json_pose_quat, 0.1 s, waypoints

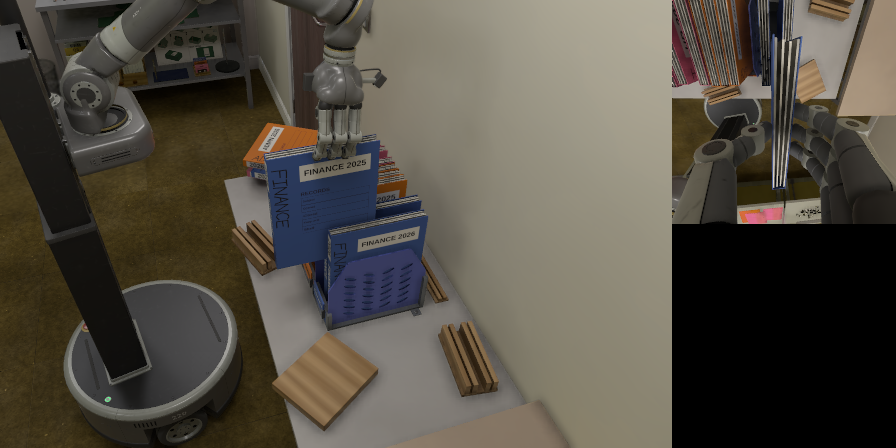R 437 -517 534, -15 -8 -99, -19 -97 11, 20, tips 0 -26 176, 30 17 178, 0 17 178, -30 17 178. Base. Camera -14 -1356 1181, 36 65 -67, 88 -48 1
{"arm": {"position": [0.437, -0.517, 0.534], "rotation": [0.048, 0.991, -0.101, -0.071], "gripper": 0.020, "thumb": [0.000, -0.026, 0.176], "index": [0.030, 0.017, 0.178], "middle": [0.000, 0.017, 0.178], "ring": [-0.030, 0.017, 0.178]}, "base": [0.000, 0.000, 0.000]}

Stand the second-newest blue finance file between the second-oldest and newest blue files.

{"arm": {"position": [0.490, -0.526, 0.462], "rotation": [0.051, 0.992, -0.107, -0.040], "gripper": 0.006, "thumb": [0.000, -0.006, 0.168], "index": [0.030, 0.008, 0.175], "middle": [0.000, 0.008, 0.174], "ring": [-0.030, 0.006, 0.174]}, "base": [0.000, 0.000, -0.001]}
